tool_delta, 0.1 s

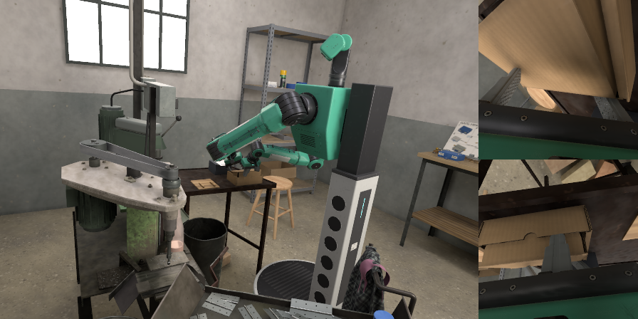R 88 569 1697, -23 87 44, -88 2 -48, 0. L 60 586 1811, 49 81 33, -87 46 16, 104. Base. Camera 836, 3 27 96, 100 -9 0

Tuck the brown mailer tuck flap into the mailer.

R498500501500500500500 L503502504499500499499 B500500500
